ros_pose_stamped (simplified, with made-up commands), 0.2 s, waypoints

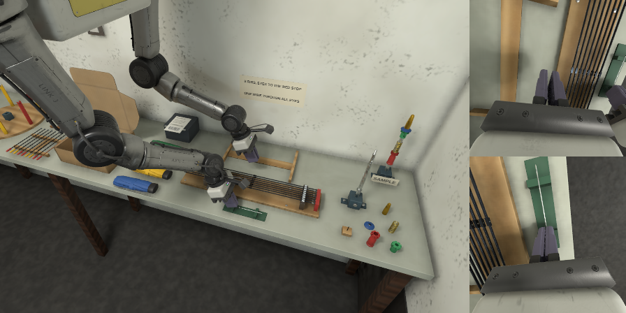R 328 45 19, 43 0 -91, 0 -100 0, 0. L 348 232 73, 43 0 -90, 0 -100 0, 6. Base. Camera 535 -520 742, -25 72 -65, 95 32 -1
right_pose: {position: {x: 0.3277, y: 0.0448, z: 0.0190}, orientation: {x: 0.976, y: 0.001, z: 0.218, w: 0.000}}
right_gripper: {position: 0.0001}
left_pose: {position: {x: 0.3477, y: 0.2317, z: 0.0733}, orientation: {x: 0.976, y: 0.001, z: 0.218, w: 0.000}}
left_gripper: {position: 0.0063}
base: {forward: 0.0000, left: 0.0000, turn_left: 0.000}

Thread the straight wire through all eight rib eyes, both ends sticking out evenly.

right_pose: {position: {x: 0.3277, y: 0.0448, z: 0.0240}, orientation: {x: 0.976, y: 0.001, z: 0.217, w: 0.001}}
right_gripper: {position: 0.0000}
left_gripper: {position: 0.0081}
